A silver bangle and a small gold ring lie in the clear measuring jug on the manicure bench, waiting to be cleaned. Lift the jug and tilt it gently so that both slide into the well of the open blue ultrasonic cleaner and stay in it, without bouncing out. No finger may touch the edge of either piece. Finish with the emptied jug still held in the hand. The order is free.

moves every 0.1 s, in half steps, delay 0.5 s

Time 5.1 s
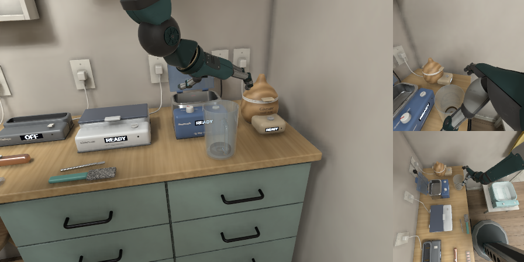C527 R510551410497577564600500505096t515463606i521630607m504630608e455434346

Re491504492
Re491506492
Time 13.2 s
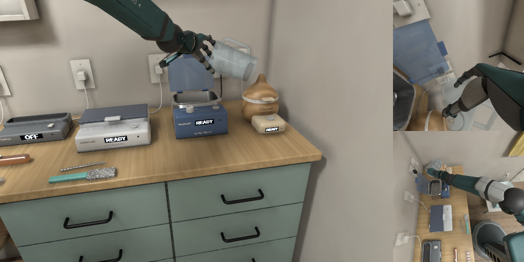C527 R512548472559571537508449586072t515502626i521569626m505611624e439483359

R500500500
R500498500501500498500
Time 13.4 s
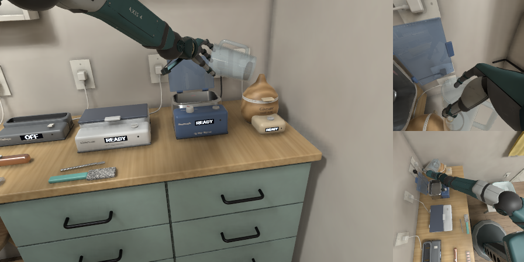C527 R512551475564567538501450587072t515502626i521569626m505611624e438490361

hold
hold
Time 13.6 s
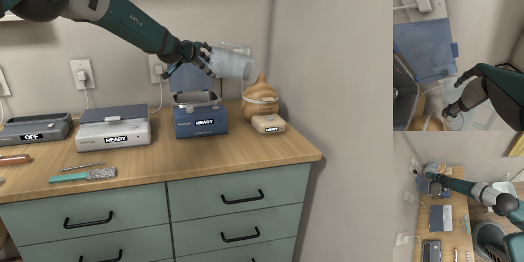C527 R511552477566565538497452587072t515502626i521569626m505611624e438494362

hold
hold
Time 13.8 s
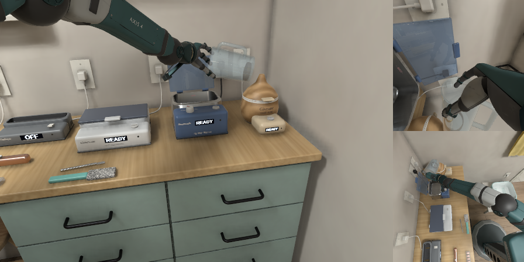C527 R511553477567564538496452588072t515502626i521569626m505611624e438495362

Rt496526500m501463500
hold
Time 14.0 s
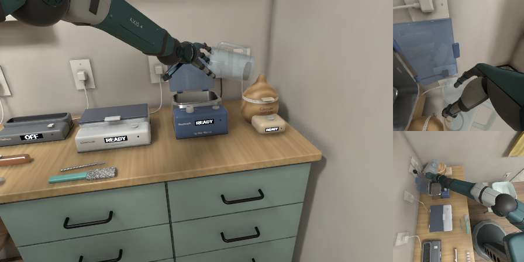C527 R511553477567564538496452587072t515502626i521569626m505611624e438496362

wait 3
R501496498
hold
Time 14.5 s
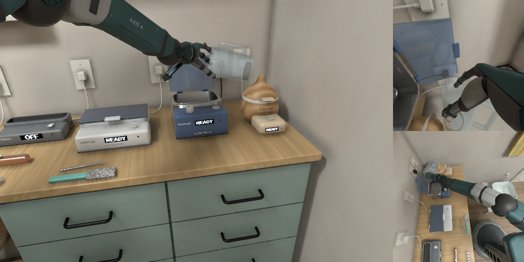C527 R511553477567564538496452587073t515502626i521569626m505610624e438496362

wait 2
R501494496502502501500t497527500m501462500
R502488488502502504500
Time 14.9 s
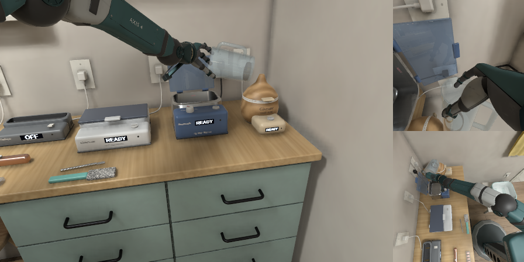C527 R511553477567564538496452587073t515502626i521569626m505610624e438496362

R502478479504504511500
R503470471506508518500
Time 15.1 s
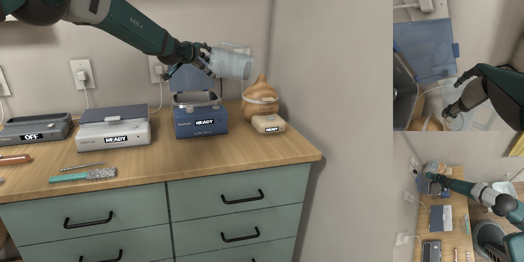C527 R511553477567564538496451587073t515501626i521569626m505610624e438495362

R505462463509510523500
R506462455509512526500
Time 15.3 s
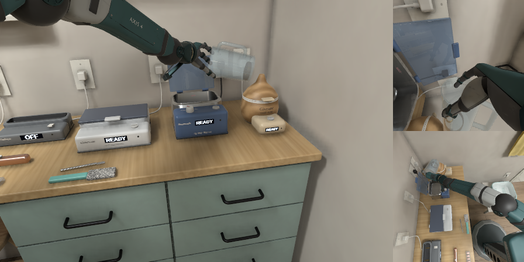C527 R511553477567564538496452587073t515501626i521569626m505610624e438495362

R506464450510514529500
R507470446511516530500
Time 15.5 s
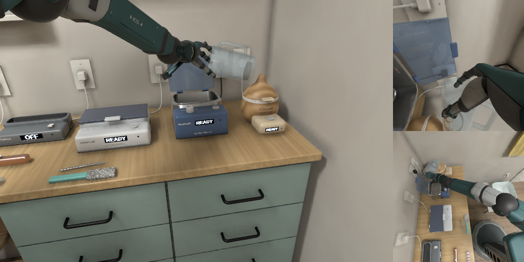C527 R511552476566564538497451587073t515501626i521569626m505609624e438493361

R505478444513516532500
R505484444511516530500
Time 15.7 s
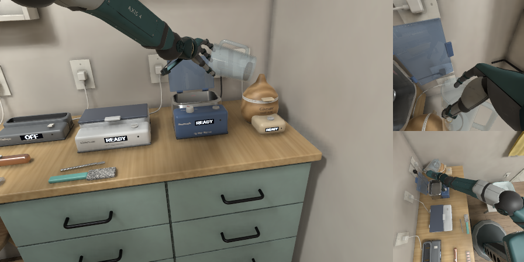C527 R512549474563568538503449586073t515501626i521569626m505609625e438487360

R505492444512516529500
R505498444512518529500t498527501m500464500
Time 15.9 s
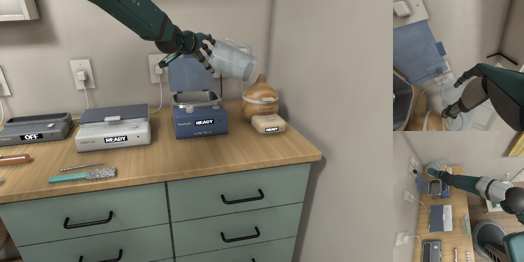C527 R512545469557572538512446584073t515501626i521569626m505609625e439479358

R505504444512518529500
R504508446512518529500
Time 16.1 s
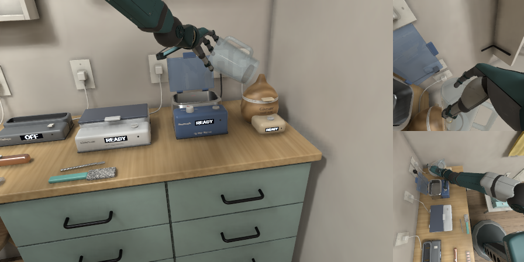C527 R512542463551577539523445580073t515501626i521569626m505609625e439472355

R503514447514518527500
R504518446514518527500
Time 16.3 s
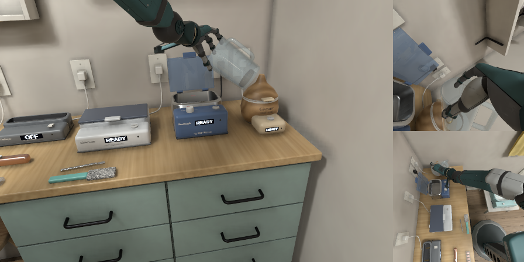C527 R512540458544581539534444576073t515501626i521569626m505609625e439467352

R504524446514518527500
R503528447514520527500
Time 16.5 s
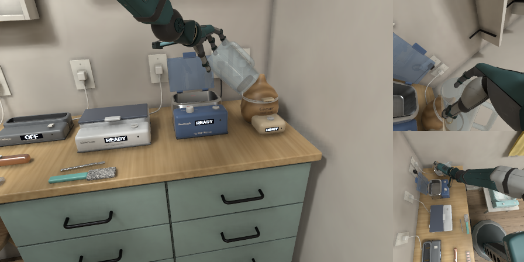C527 R512540452537583541545445571073t515500626i521569626m504609625e439462350

R501534449514520527500
R502536452512520526500
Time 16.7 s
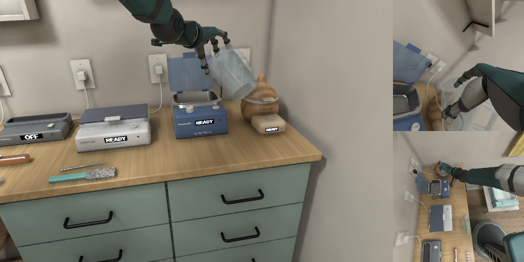C527 R512541446531585543555447565074t515500626i521569626m503609625e439459347

R502540454512520526500
R501544456514520527500
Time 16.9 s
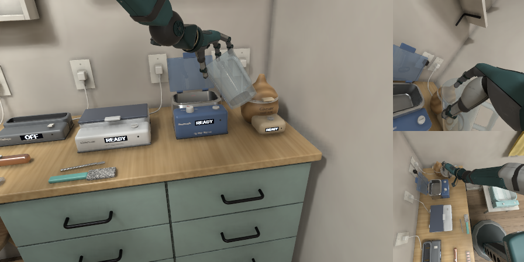C527 R512543441525585546565450558074t515500626i521569626m503608625e440457345

R501546462515520526500
R503546466513518524500
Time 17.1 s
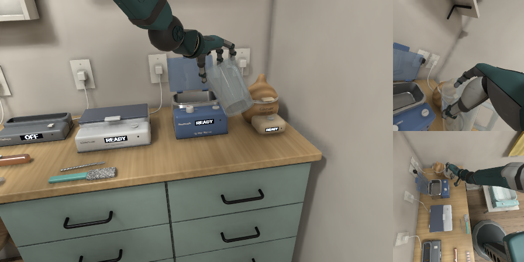C527 R512546435520585549574454550074t515500626i521569626m503608625e441456344

R502542473512516520500
R501536480510512516500
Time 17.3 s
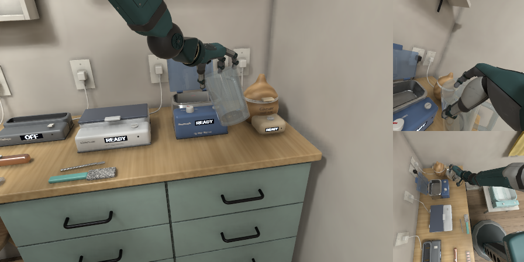C527 R512550431515584552581460542074t515500626i521569626m503608625e442456342

R500528487505508510500
R502518494503504505500
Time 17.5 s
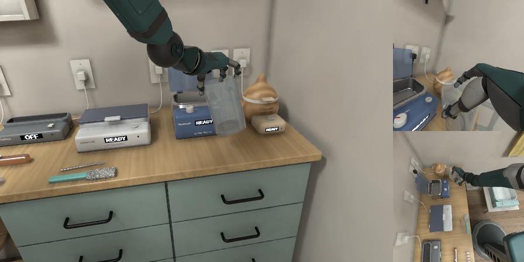C527 R512555426510583555588467534074t515500626i521569626m503608625e443457342

R501510498
hold
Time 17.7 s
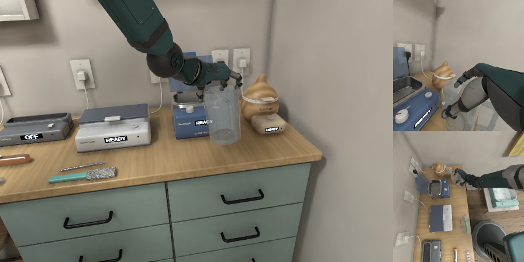C527 R512560423506580559593474526074t515500626i521569626m503608625e445458342

R500498497500500500500
hold
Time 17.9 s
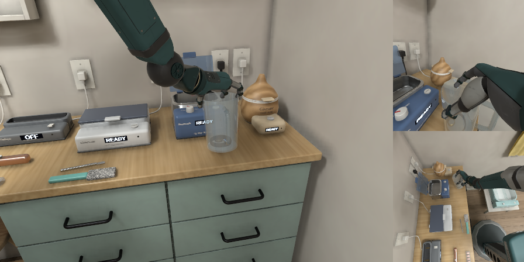C527 R512564421504578562596479520074t515500626i521569626m503609625e446460342

hold
R500500500504502501500
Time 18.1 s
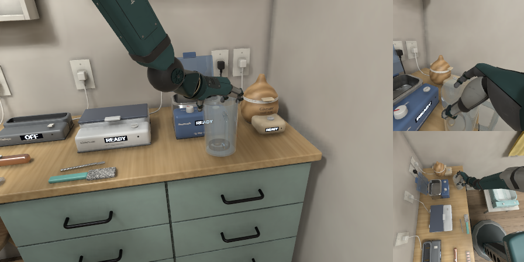C527 R512566420504578563596481518074t515500626i521569626m503609625e446462342

R500504500508504499500t497526501i500501500m503469500
R501508498510504498500t497523501i500503500m503470500
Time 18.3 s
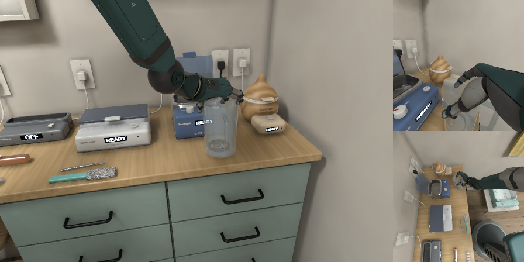C527 R512567420504578563597481518074t515500626i521569626m503609625e447462343

R501510498510504498500t498516501m502480501
R500510500507502501500t500505501i500499500m500492501
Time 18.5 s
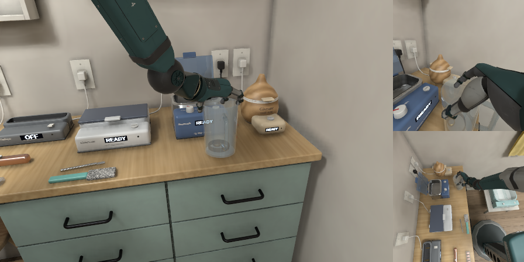C527 R512567420504578563597481518074t515500626i521569626m503609625e447462343

R500506500t501499500i500499500m499501499
Rt501497500i500502500m499503498
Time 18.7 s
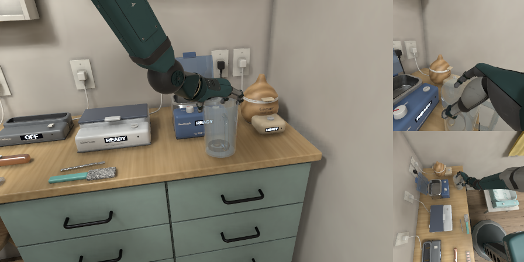C527 R512567420504577564597481517074t515500626i521569626m503609625e447462343

R501500498
R501500498500500500500
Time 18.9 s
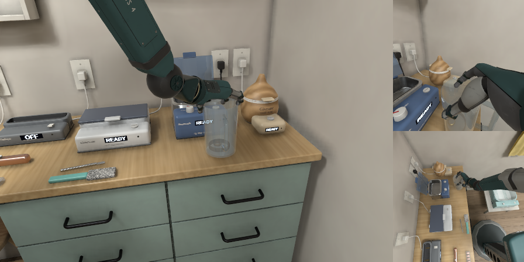C527 R512568420505574567597480515074t514500626i521570626m504609625e447464343

Rt500496499i500508500m500503498
Rt500493498i500519500m501503498
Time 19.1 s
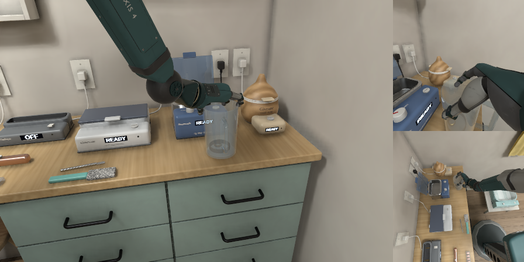C527 R512569420506572569597480513076t514499625i521571626m504609625e448465344

Rt500491497i500525500m501502497
Rt500497499i500518500m501499499
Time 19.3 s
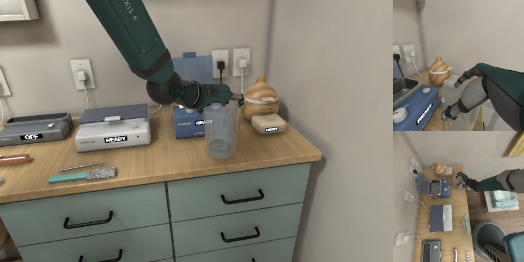C527 R512569420506572569597480513080t515496625i521570626m503612623e448465344

Rt500499500i500512499m501500500
Rt500501500i500508498
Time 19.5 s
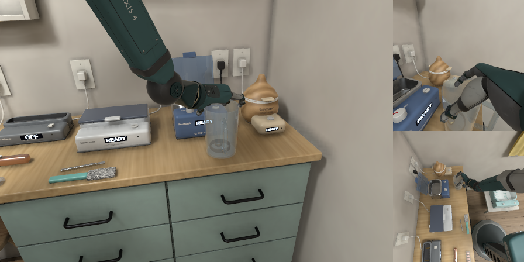C527 R512569420506572569597480513083t515495625i521573626m503613622e448465344

R497498500t500497499i500512496m500504497
R496494499i501511496
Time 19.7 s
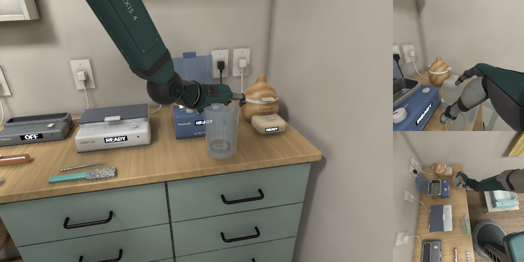C527 R512569420506572569597480513091t515492624i521581626m503616621e448465344

R496492499t500495497i501511494m500506494
R497490500t500494497i500504497m500502498
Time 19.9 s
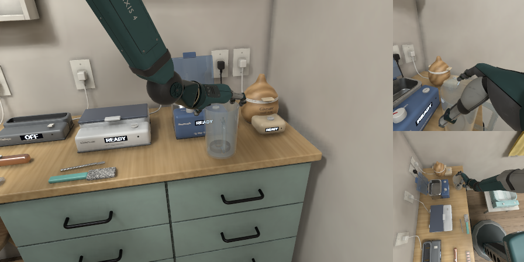C527 R512569420506572569597480513096t515488623i521595626m504616620e448465344

R497488500t500493496i500504497m500503499
R498484499497500503500t500494497i500506496m500499502
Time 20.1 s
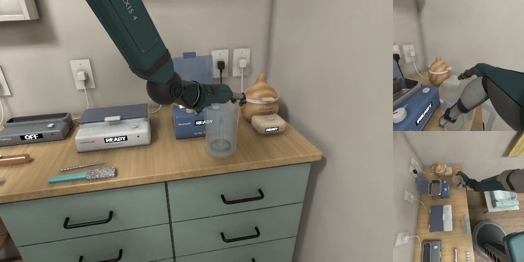C527 R512569420506572569597480513096t515488623i521601626m504617620e448465344

R500480497496502507500i500508494m500499500
R505472494491504514500t502494497i500509494m500498501
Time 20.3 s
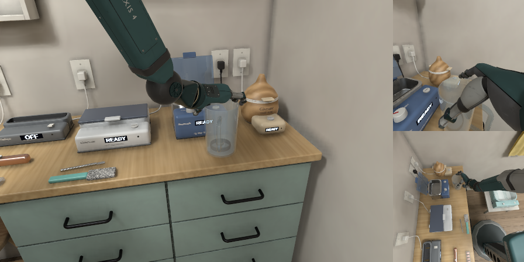C527 R512569420506572569597480513096t515487623i521606624m504618618e448465344

R510466488488506521500t500497498i500504496m500498501
R514464483484508525500t500493495i500507494m500503497
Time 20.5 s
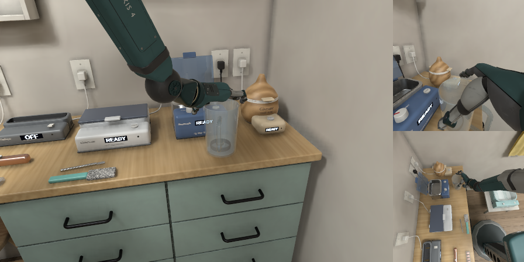C527 R512568420506572569597480513096t515483621i521611622m504622615e447464343

R515470479484508525500t498496497m500504498
R517478477485508521500t499493494i500508493m500507494
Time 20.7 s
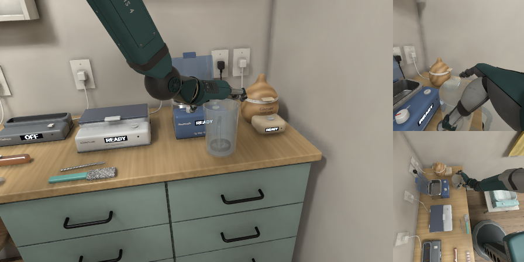C527 R511566420505573568597481513096t515479619i521611622m504622616e447463343

R515484479487508518500m500505496
R511488483491506514500t500495495m500504496
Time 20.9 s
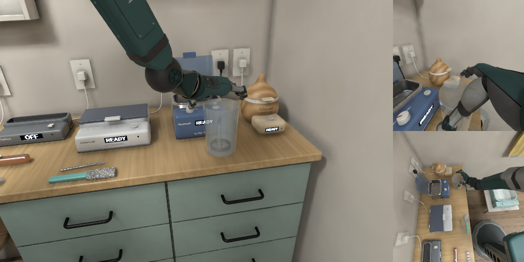C527 R511564420503574567598484513096t515477618i521616619m504621616e446460341

R508492488495504509500i500502499
hold
